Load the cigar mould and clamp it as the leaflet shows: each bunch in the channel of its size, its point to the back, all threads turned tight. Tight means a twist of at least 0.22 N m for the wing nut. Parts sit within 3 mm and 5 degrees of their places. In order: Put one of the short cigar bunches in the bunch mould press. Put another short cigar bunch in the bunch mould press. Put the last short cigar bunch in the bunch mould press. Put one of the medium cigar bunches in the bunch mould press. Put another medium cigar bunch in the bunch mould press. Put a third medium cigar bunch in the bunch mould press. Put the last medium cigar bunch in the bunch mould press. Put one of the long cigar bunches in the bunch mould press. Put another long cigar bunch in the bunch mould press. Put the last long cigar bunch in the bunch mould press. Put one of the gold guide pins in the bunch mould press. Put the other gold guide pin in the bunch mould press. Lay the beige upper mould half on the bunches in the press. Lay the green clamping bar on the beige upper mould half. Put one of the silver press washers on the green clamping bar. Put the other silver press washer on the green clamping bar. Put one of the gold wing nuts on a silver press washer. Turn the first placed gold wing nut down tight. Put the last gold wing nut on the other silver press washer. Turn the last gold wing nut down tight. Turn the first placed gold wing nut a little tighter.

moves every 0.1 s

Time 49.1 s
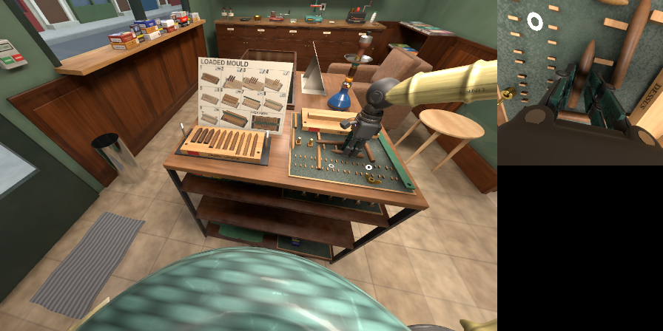C548 R597615376501600500529500596027e645502281

Re501501500
hold
R500500500500500500487
hold
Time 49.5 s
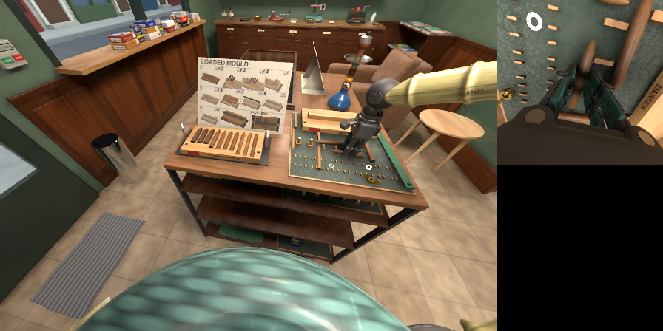C548 R597615376501600500529500596018e646502281

hold
hold
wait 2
R499495500
R498488500500498500500
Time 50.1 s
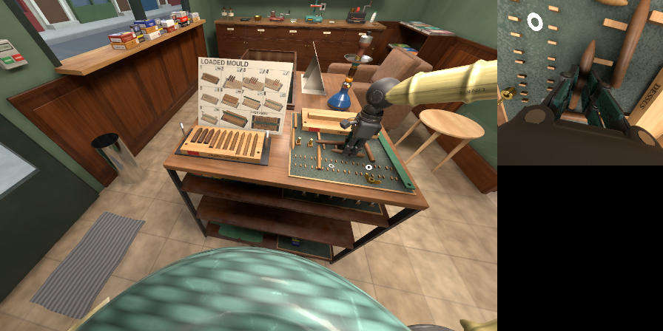C548 R596614376501600500528500596017e646502281

R492477502500492500500
R484468504500484500500
R473470507500472500500
R463478510499461500500
